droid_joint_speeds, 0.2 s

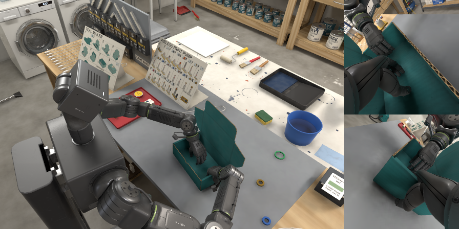R joints 46 35 -62 81 87 -60 -60, 506 -106 14, 3 1 -100, 4 100 1, 9, tips 10 22 103, 18 43 103, 4 45 102, -10 49 101, -24 51 91. L joints 53 26 -71 79 78 -61 -42, 504 38 18, 0 11 -99, -8 99 11, 36, tips 13 -15 104, 17 -64 106, 3 -64 105, -10 -64 102, -23 -66 92. Torso joints 789. Base. Camera 9 -597 1089, 36 63 -69, 86 -51 0

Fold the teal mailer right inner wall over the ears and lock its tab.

[0.00, -0.01, 0.00, -0.02, 0.01, 0.00, -0.02, 1.00, 0.000, 0.000, 0.000, 0.000, 0.000, 0.000, 0.000, 0.000, 0.000, 0.000, 0.000, 0.000, 0.000, 0.000, 0.000, 0.00, 0.00, 0.00, 0.00, 0.00, 0.00, 0.00, 0.55, 0.000, 0.000, 0.000, 0.000, 0.000, 0.000, 0.000, 0.000, 0.000, 0.000, 0.000, 0.000, 0.000, 0.000, 0.000, -0.001, 0.000, 0.000, 0.00]
